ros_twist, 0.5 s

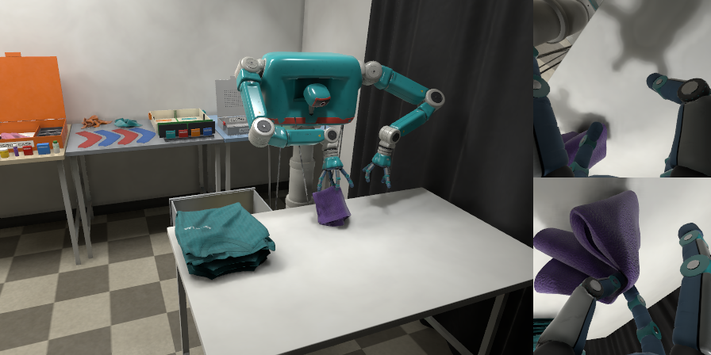R 348 57 956, 46 9 -88, 87 15 47, 2, tips 0 -6 125, 76 0 122, 0 9 126, -76 0 122. L 228 288 930, 4 -18 -98, -21 96 -18, 69, tips 0 42 123, 96 0 108, 0 -41 123, -92 0 112. Base. Camera 1773 -472 1615, -91 15 -39, 15 99 3

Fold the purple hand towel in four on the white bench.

right_twist: {linear: {x: -0.010, y: 0.016, z: 0.025}, angular: {x: 0.13, y: 0.16, z: -0.32}}
right_gripper: {position: 0.000}
right_thumb: {thumb_x: 0.000, thumb_y: 0.000, thumb_z: 0.000}
right_index: {index_x: 0.000, index_y: 0.000, index_z: 0.000}
right_middle: {middle_x: 0.000, middle_y: 0.000, middle_z: 0.000}
right_ring: {ring_x: 0.000, ring_y: 0.000, ring_z: 0.000}
left_twist: {linear: {x: 0.000, y: 0.000, z: 0.000}, angular: {x: 0.00, y: 0.00, z: 0.00}}
left_gripper: {position: 0.070}
left_thumb: {thumb_x: 0.000, thumb_y: 0.000, thumb_z: 0.000}
left_index: {index_x: 0.000, index_y: 0.000, index_z: 0.000}
left_middle: {middle_x: 0.000, middle_y: 0.000, middle_z: 0.000}
left_ring: {ring_x: 0.000, ring_y: 0.000, ring_z: 0.000}
cmd_vel: {linear: {x: 0.000, y: 0.000}, angular: {z: 0.000}}
